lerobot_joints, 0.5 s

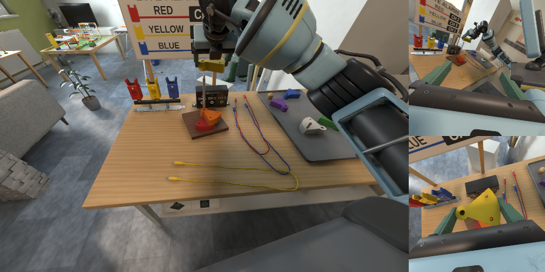R joints 126 24 -64 80 -128 98 56, 697 -175 261, 62 -12 -78, -19 -98 0, 89. L joints 30 52 59 134 -46 74 -4, 318 324 328, 46 -88 -7, -86 -46 23, 110. Torso joints 319. Base. Head -15 46. Camera 219 -21 420, 67 -18 -72, -26 -97 0
{"right_j1.pos": 126.2, "right_j2.pos": 23.9, "right_j3.pos": -64.2, "right_j4.pos": 80.2, "right_j5.pos": -127.6, "right_j6.pos": 98.2, "right_j7.pos": 56.3, "right_grip.pos": 81, "left_j1.pos": 29.9, "left_j2.pos": 52.2, "left_j3.pos": 59.4, "left_j4.pos": 133.9, "left_j5.pos": -46.2, "left_j6.pos": 73.9, "left_j7.pos": -4.1, "left_grip.pos": 100, "t1.pos": 319.0, "forward.pos": 0.0, "left.pos": 0.0, "turn_left.pos": 0.0, "pan.pos": -15.1, "tilt.pos": 46.0}

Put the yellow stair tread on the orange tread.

{"right_j1.pos": 124.6, "right_j2.pos": 26.1, "right_j3.pos": -65.3, "right_j4.pos": 84.9, "right_j5.pos": -127.2, "right_j6.pos": 98.1, "right_j7.pos": 59.1, "right_grip.pos": 72, "left_j1.pos": 29.8, "left_j2.pos": 52.1, "left_j3.pos": 59.4, "left_j4.pos": 133.9, "left_j5.pos": -46.2, "left_j6.pos": 74.0, "left_j7.pos": -4.1, "left_grip.pos": 100, "t1.pos": 319.4, "forward.pos": 0.0, "left.pos": -0.1, "turn_left.pos": 0.0, "pan.pos": -15.3, "tilt.pos": 46.0}
